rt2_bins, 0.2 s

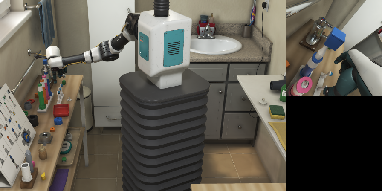R 294 -712 125, 5 -3 -100, -51 -86 0, 48, tips 15 4 125, 15 92 126, 6 44 74, -10 40 66, -21 39 59. Base. Camera 745 1368 1040, -39 -81 -44, -90 44 0

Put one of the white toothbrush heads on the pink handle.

0 116 124 117 133 135 143 172 128 135 128 128 123 128 128 128 128 128 128 128 128 128 128 128 128 128
